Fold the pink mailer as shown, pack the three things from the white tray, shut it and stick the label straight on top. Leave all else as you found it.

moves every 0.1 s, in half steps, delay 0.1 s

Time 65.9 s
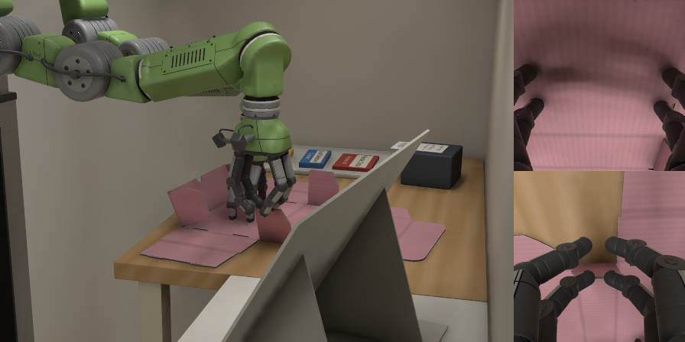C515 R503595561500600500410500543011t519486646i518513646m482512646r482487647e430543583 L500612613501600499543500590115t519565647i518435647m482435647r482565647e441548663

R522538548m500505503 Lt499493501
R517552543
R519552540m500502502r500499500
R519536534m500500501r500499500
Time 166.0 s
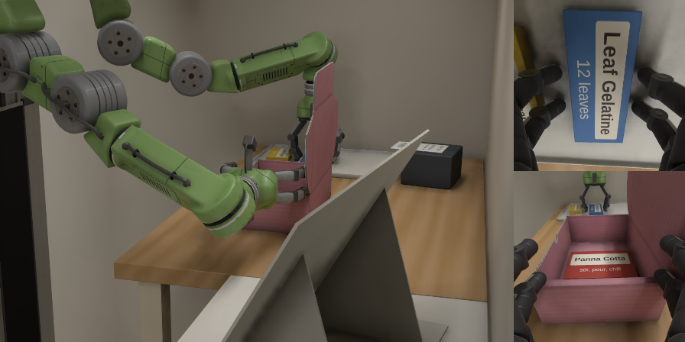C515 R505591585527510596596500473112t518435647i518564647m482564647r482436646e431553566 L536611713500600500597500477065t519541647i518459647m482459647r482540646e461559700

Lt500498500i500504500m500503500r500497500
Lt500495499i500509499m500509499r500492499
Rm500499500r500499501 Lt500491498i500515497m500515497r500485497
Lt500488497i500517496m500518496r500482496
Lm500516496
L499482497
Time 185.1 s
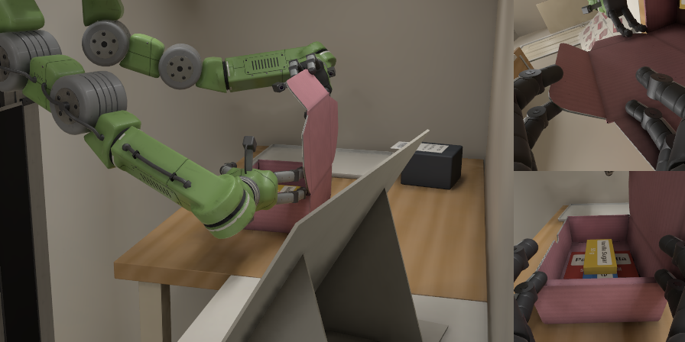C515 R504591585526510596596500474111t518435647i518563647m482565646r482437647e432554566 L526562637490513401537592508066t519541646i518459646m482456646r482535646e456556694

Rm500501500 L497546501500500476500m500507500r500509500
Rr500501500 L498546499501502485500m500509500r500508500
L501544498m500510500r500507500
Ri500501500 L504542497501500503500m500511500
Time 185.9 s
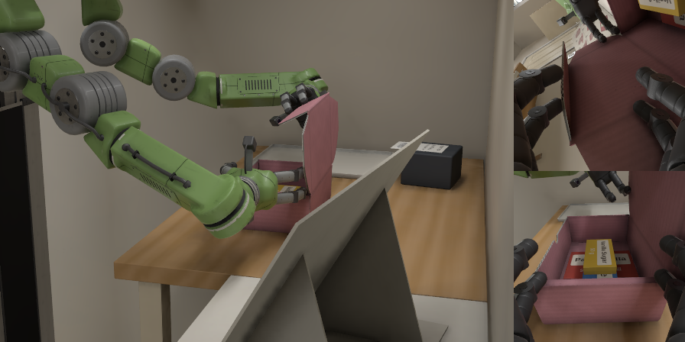C515 R504591585527510596596500473112t518435647i518564647m482565647r482436647e432554566 L526577637494513401551586508066t519541646i518459646m482457647r482544647e453561694

Rm500501500r500501500 Lm500511499r500501500
hold
Ri500502500 Lr500499500
hold
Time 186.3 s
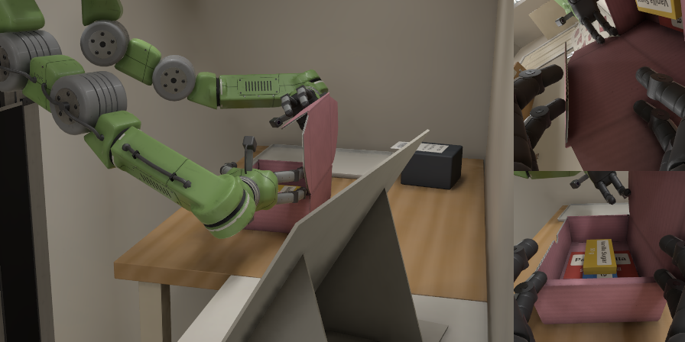C515 R504591585527510596596500473112t518435647i518563647m482564647r482436647e432554566 L525577637494513401551586508066t519541646i518459646m482459646r482544647e453561694

L503506499r500498500
Rr500500501 Lm500509500r500498501
Rm500500499
Lr500498500
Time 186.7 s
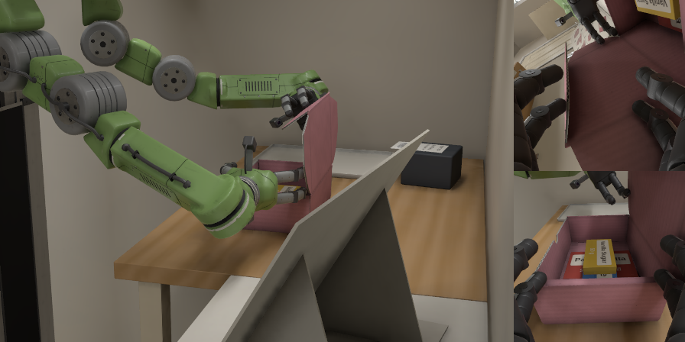C515 R505591585527510596596500473113t518435647i518564647m482564647r482436647e431554566 L526577637494513401551586508066t519541646i518459646m482460646r482543647e453561694

Lr500498500
Rr500501500 Lm500508499
Ri500501499
Rr500501499 L501490498501500498500m500507499
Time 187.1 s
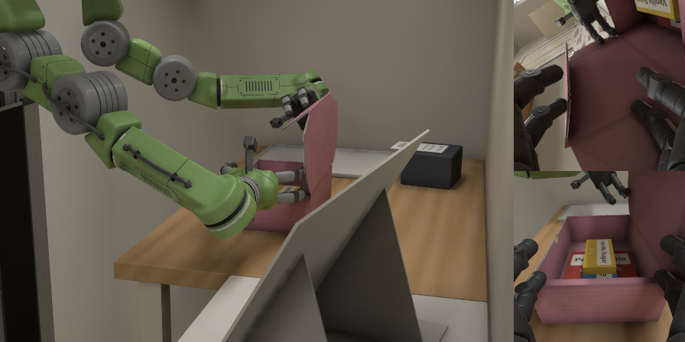C515 R505591585526510596596500474113t518435647i518564647m482564646r482436647e432554566 L526578637494513401551586508066t519541646i518459646m482460647r482541647e453561694

L500470500500502491500
L503456504
Ri500499500m500501501r500501500 L506450507500500504500m500504499e505480503
L511452514502500519500m500503500r500501500e515474505
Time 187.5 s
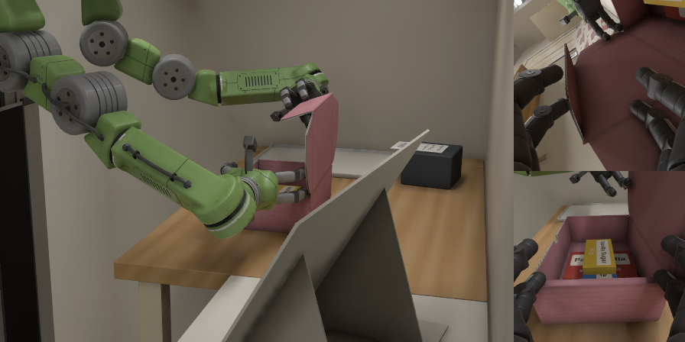C515 R505591585527510596596500473113t518435647i518565646m482564646r482436646e432554566 L526572638494514401555583508066t519541646i518459646m482463646r482540647e453560694

Re497510501 L517456524503502530500m500501500e527470508
Rr500501501e496516503 L517466535506502547500m500499500e536464513
Ri500498501r500503501 L509476542510504567500m500496500
R494508504t500506500i500493501m500495500r500508501 L507490545514500578500m500495500
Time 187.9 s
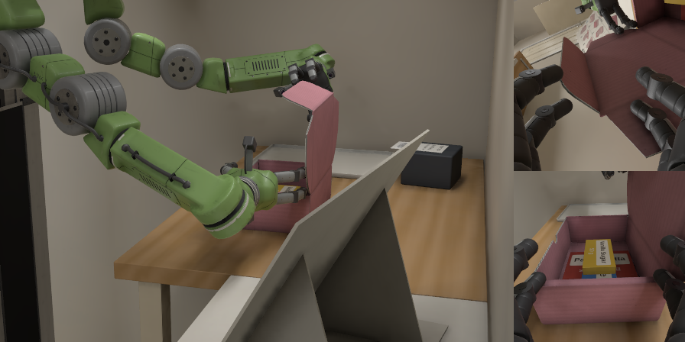C515 R505591585527510596596500473112t518435647i518564646m482564647r482435646e431554566 L528563643490514401535593510066t519541646i518459646m482465646r482541647e458554696

R493488506t500512499i500487500m500490499r500513500 L512500541517492581500
R492474523497500501500t500511500m500489500r500513500 L520510532520482578500m500497500
R487468547498504499500t500508500i500489500m500488500r500512500 L525518523525474574500
R480476570498508499500t500504500i500488500m500488500r500512500 L527524522528468571500
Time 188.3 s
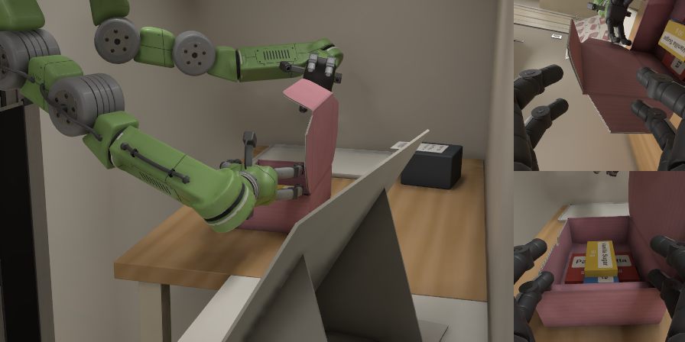C515 R504589587527511596596500473091t518446646i518553647m482556647r482446646e428555569 L531563651487517402477595520066t519541646i518459646m482460646r482541647e463547700

R478486585498508499500t500504500i500488500m500488500r500513500 L528528520528466571500
R489494588500506500500t500505500i500488500m500488500r500512500 L532528517528466571500
R503500588t500508500i500490500m500488500r500511500 L534530516530466572500
R512504586t500509500i500495500m500495500r500505500 L537530515530466572500e526480501
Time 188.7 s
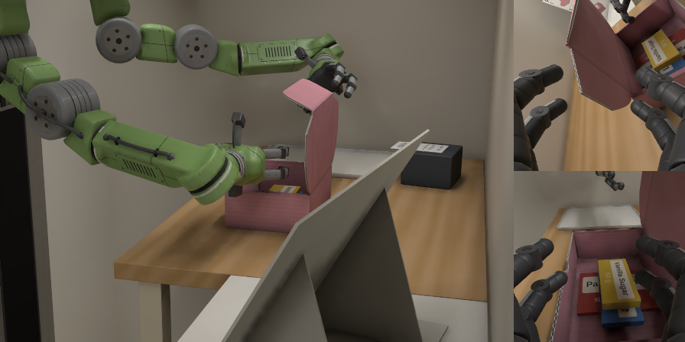C515 R501586603532513594595500468072t518451647i518540647m482543647r482460646e416559581 L538569656497531405428565524066t519541646i518459646m482459646r482541647e465543701

R517504586501502498500t500509500i500496500m500495500r500504500e490506531 L537530515530466572500e533488500
R519502586t500510500m500496500e494500526 L541530511528468562500e545486499
R519502586t500505499i500489498m500489498r500511498e498496514 L548532505522474551500e556484498
R519506582t500501500i500499500m500498500r500501500 L555538497515482534500
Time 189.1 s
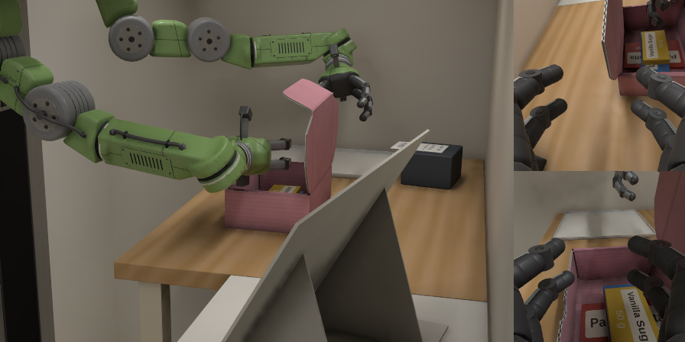C515 R504586621533513594594500467055t518463647i518534647m482535647r482466647e413561588 L547576659497548412402515512066t519541646i518459646m482459646r482541647e472539701

R518508573t500504500i500496500m500495500r500504500 L561540487
R520510565t500502501i500505501m500503501r500495501 L557538474t500497500i500503500m500503500r500497499
R520512556t500502500 L524534449t500496500i500505500m500506500r500495499
R516510545i500503500m500503500 L492526434t500489499i500516498m500516498r500484498
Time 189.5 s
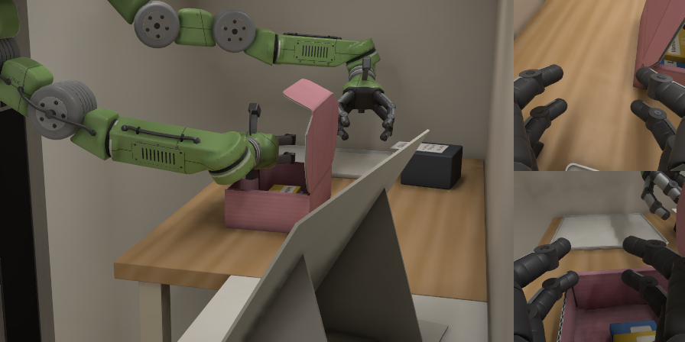C515 R509588638533513594594499467046t518467647i518530646m482530646r482470646e414561592 L559585657495553415400499505065t519540646i518459646m482460646r482541647e487534701

R506506525 L483514452t500498500i500503500m500503500r500497500
L489500481t500502501i500498501m500497501r500502501
Lt500505501r500507501
Lt500502500i500496500e501522498
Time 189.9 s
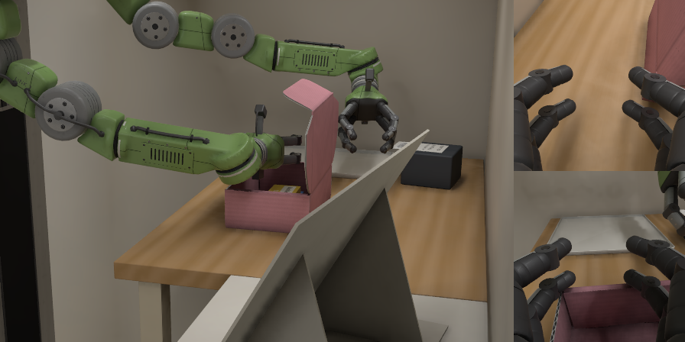C515 R511590644533512594594499467049t518467646i518533647m482533646r482467647e416562594 L558588648496553415400500504053t519535646i518466646m482467646r482534646e485537696

hold
L498500499
hold
hold
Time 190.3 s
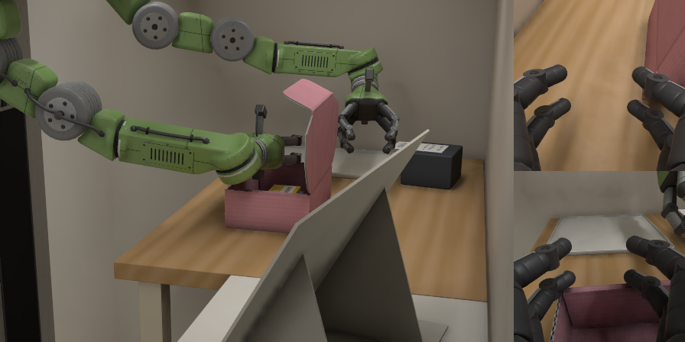C515 R511590644533513594594500467049t518467646i518533646m482533646r482467647e416562594 L559588648496553415400500504059t519537646i518462646m482463647r482537647e485539696

hold
R496496498 L495496497
L495496497
hold
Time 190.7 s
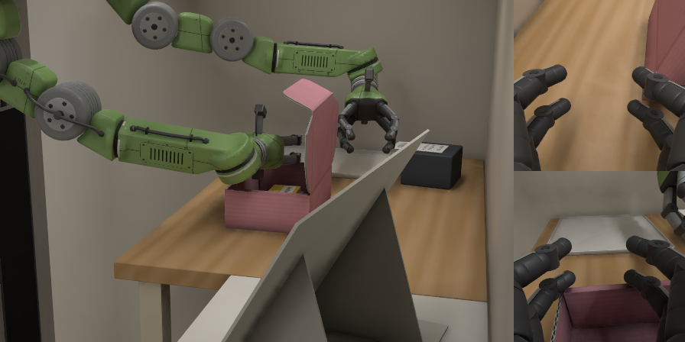C515 R511590644533512594594499467049t518467646i518533646m482533646r482467647e416562594 L558588648496553415400500504059t519537646i518462646m482463647r482538647e485539696

hold
R495508496e507490499 L495498497e503488499
R494516495e508494497 L489498495e499494497
R495516496 L473498501
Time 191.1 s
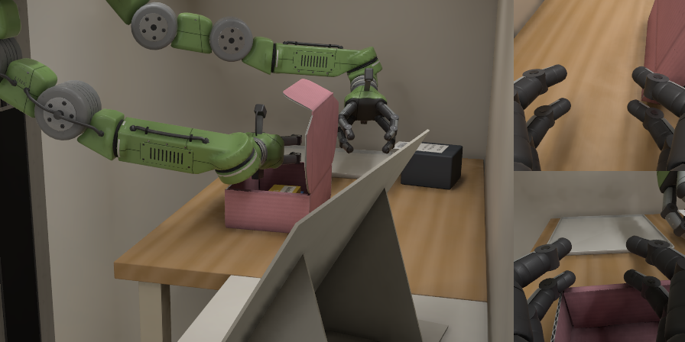C515 R511590644533512594594499467049t518467646i518533646m482533646r482467647e416561593 L558588648496553415400500504059t519537646i518462646m482463647r482538647e485538696

R496516498 L456498508
R494514499499500502500r500501500 L455494512500502500500
L459490512500506500500
Rm500501500 L463486509499510502500t500501500
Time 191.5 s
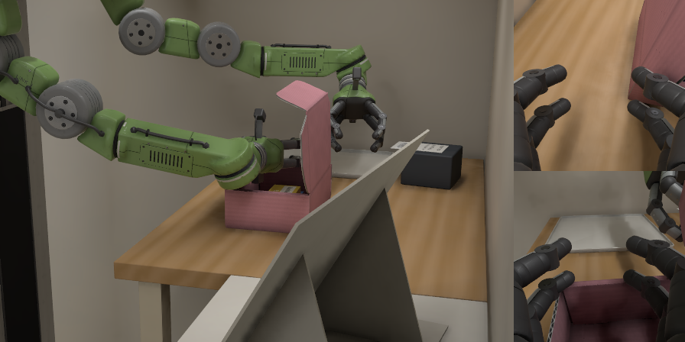C515 R511591643533512594594499467049t518467646i518533646m482532646r482466647e417561593 L551587649497553416400500504058t519537646i518462646m482463647r482538647e477543696

L458484504499514502500
Rm500501501 L456484499500516500500t500503500
L458484491500514500500
Rm500502501 L462486482499514502500t500505501
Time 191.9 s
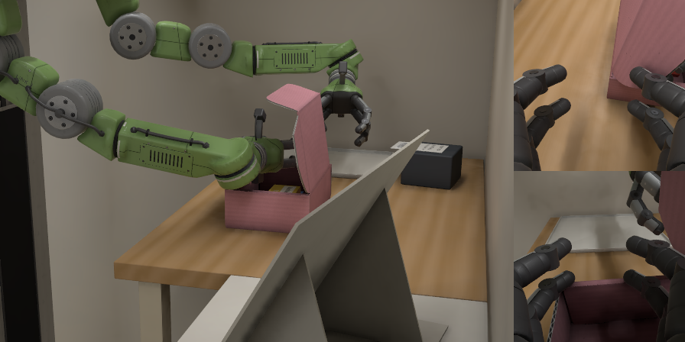C515 R511591643533512594594499467049t518467646i518533646m482532646r482466647e417561593 L543584650490554416401500513056t519535646i518462646m482463647r482538647e472543696

L470486475499512502500
Rr500501500 L480486468t500506501
L487484463t500506501
L489486462t500506501
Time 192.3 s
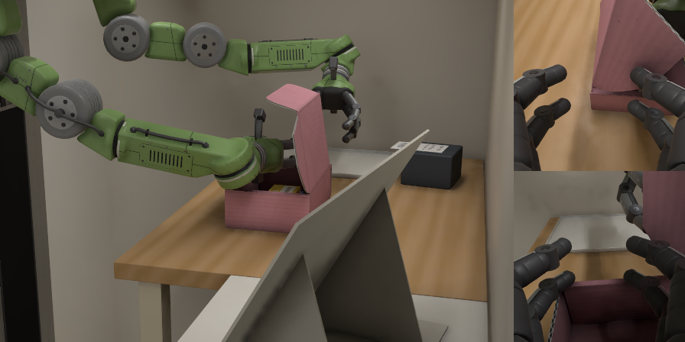C515 R511591643533512594594499467049t518467646i518533646m482532647r482466647e417561593 L536582646483553417402500520058t518536646i518462646m482463647r482538647e470543694

Rm500502500r500502500 L493490463
L495494464
Ri500501500m500502500 L498496468
Rr500501500 L499498473t501500500
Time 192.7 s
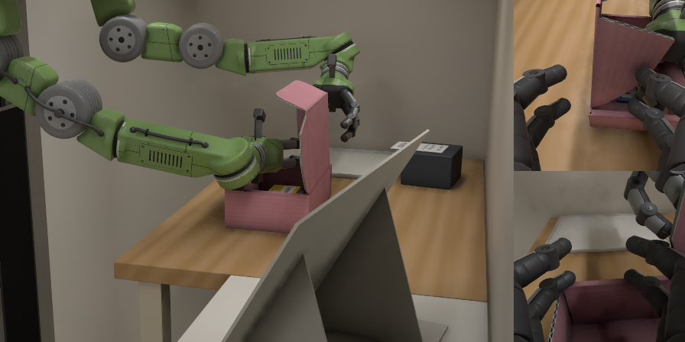C515 R511591643533512594594499467049t518467646i518532646m482533647r482467647e417561593 L535579638483553417402500520063t518541647i518462646m482463647r482538647e469543691

L501500479t500499499i500503500m500502500r500497500
L495500487t500496499
L488502497t500500499i500505500m500505500r500495500
R496514500 L488502501t500498500i500503500m500503500r500497500
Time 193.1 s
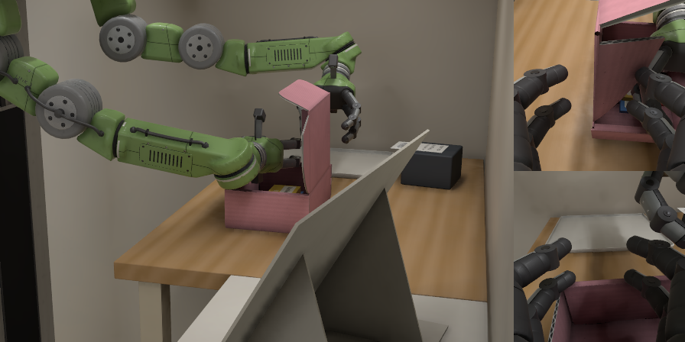C515 R511591643533512594594499467050t518467646i518533646m482533647r482467647e417561593 L535579634483553417402500520060t518540646i518464646m482464647r482536647e469543689

L491500500t500495500i500508499m500509499r500492499
L492502494t500494500
L493500488t500493499i500508498m500509498r500491498
L494500484t500493500i500507499m500507499r500492499
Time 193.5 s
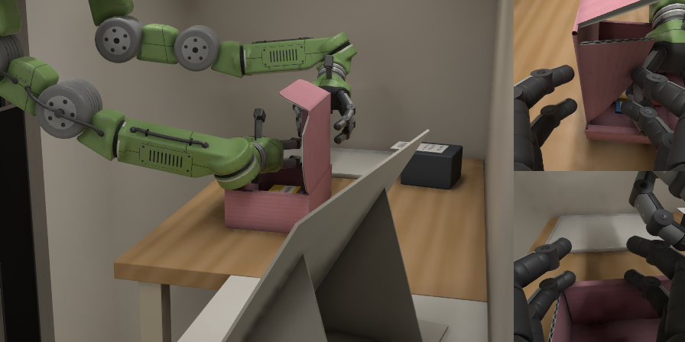C515 R511591643533512594594499467050t518467646i518533646m482533647r482467647e417561593 L533580634483553417402500520048t518535646i518470646m482471646r482529646e467544689

L499500484t500494500i500507500m500506499r500493499
L501500485t500495500i500506500m500506500r500495500
L502500486t500495499i500506499m500506499r500495499
L502500486t500495499i500505499m500506499r500495499
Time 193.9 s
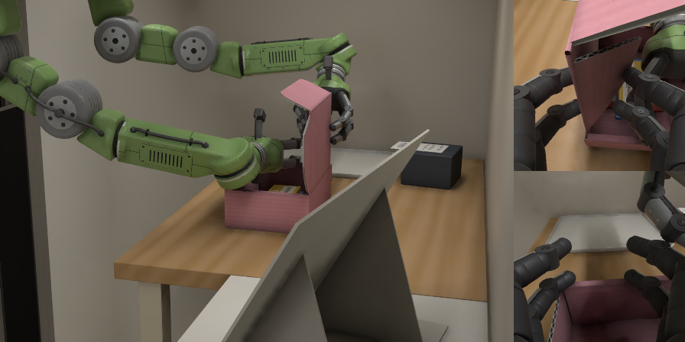C515 R511591643533512594594499467050t518467646i518533646m482533647r482467647e417561593 L533580631483553417402500520033t518528646i518478645m482478645r482521645e467544688

L504500486t500494499i500506499m500507498r500494499
L505500489t500494499i500506499m500507498r500494499
L504500491t500494499i500507498m500508498r500493498
L503500493t500493499i500507498m500508498r500493498
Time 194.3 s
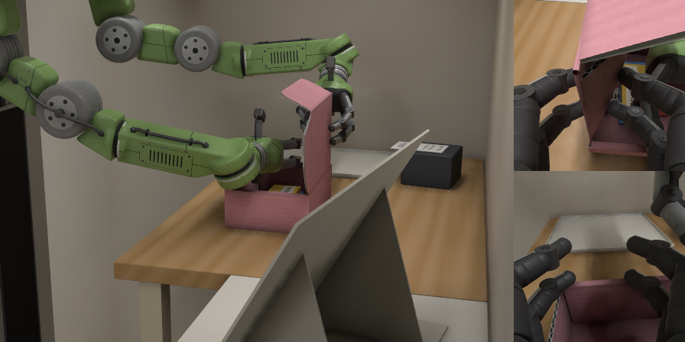C515 R511591643533512594594499467050t518467646i518533646m482533647r482467647e417561593 L534580628483553417402500520022t518523645i518484644m482484644r482515644e468544687

L504500495t500492499i500508498m500509498r500493498
L504500495t500492498i500508498m500509498r500492498
L504500495t500492498i500509498m500510498r500490497
Lt500493498i500509497m500511497r500487495
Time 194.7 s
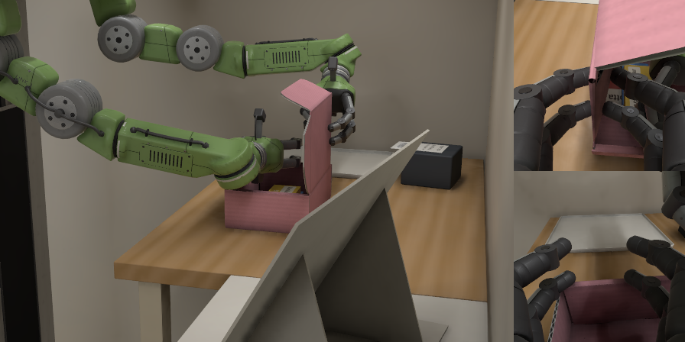C515 R511591643533512594594499467050t518467646i518533646m482533647r482467647e417561593 L535580627483553417402500520008t518516644i518491642m482490643r482510643e469543687

L498500499t500493498i500510497m500511496r500485494
Lt500492497i500511496m500512495r500484493
Lt500491497i500512495m500514494r500484492
Li500513493m500515493r500483491
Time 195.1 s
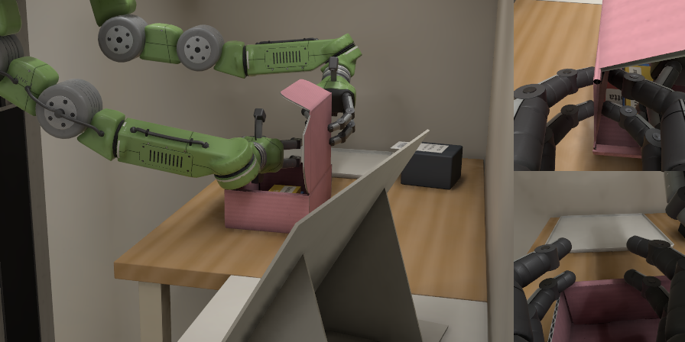C515 R511591643533512594594499467050t518467646i518533646m482533647r482467647e417561593 L535580627483553417402500520004t518513644i518493643m482491644r482508643e469543687

Lt500490496i500514493m500516493r500481491
Lt500492497i500511495m500513495r500485493
L501500503t500497499i500504499m500504499r500495498
L502500505t500501500i500499500m500499500r500501500
L501502507t500501500i500499500r500501500
L502502510t500502500i500498500m500498500r500502500
L504502511t500502500i500498500m500498500r500502500
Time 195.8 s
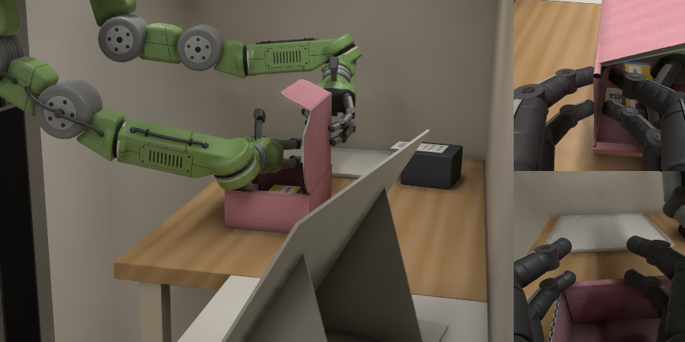C515 R511591643533512594594499467050t518467646i518533646m482533647r482467647e417561593 L535580628483553417402500520008t518515645i518491644m482489644r482510644e469543687

L505500509t500506500i500492500m500492500r500508500
L503500508t500514500i500482501m500483501r500515501
Rr500500501 L501500507t500522500i500473501m500479501r500520502
L501500507t501524500i500479502m500481502r500519502
